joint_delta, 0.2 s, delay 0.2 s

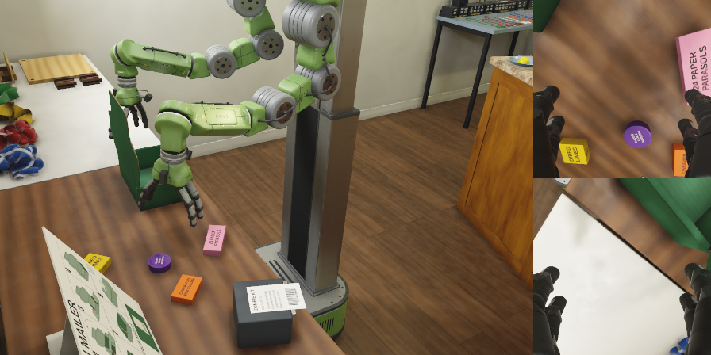R joints 9 -26 85 47 50 -125 -7, 491 -240 102, 9 8 -99, 72 68 12, 126, tips 18 -73 147, 18 74 147, -18 74 147, -18 -73 147. L joints 14 -16 78 42 51 -127 -15, 514 276 101, 8 -9 -99, -66 74 -12, 126, tips 18 74 147, 18 -74 147, -18 -74 147, -18 74 146. Torso joints 729. Base. Camera 798 1304 800, -41 -76 -50, -89 46 3

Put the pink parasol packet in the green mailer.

R528519521454560469527473t500515500i500482500m500483500r500518500 L509476515508500493512474t500484500i500518500m500517500r500481500 B500500500
